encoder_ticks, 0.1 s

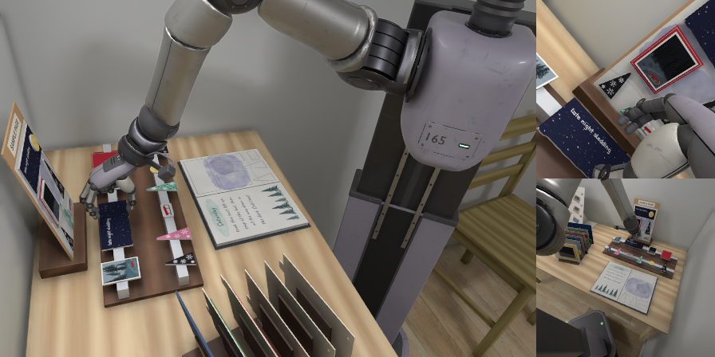R joints 129 35 -49 110 -39 32 44, 298 -542 75, 1 0 -100, 64 -77 1, 47, tips 13 9 104, 20 69 105, 5 69 105, -8 34 55. Torso joints 836. Base. Camera 764 -127 623, -77 -20 -61, -33 94 11
3514,2445,1486,3297,1608,2415,2546,47,13,9,104,20,69,105,5,69,105,-8,34,55,836,0,0,2048

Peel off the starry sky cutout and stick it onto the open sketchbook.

3507,2448,1490,3293,1612,2418,2544,56,13,3,104,20,76,105,5,76,105,-8,33,56,836,0,0,2048
